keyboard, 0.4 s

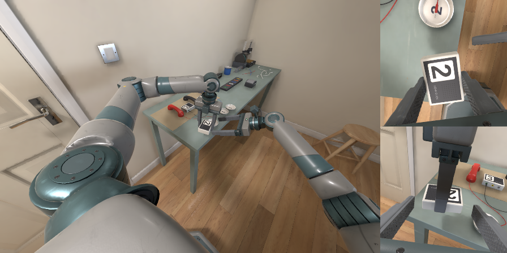R 149 466 512, -81 44 39, 43 -1 90, 110. L 89 492 535, 0 100 0, 90 0 -43, 65. Camera 1365, 0 68 74, 100 0 0

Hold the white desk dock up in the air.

R> a32 f17 w16 L> x10
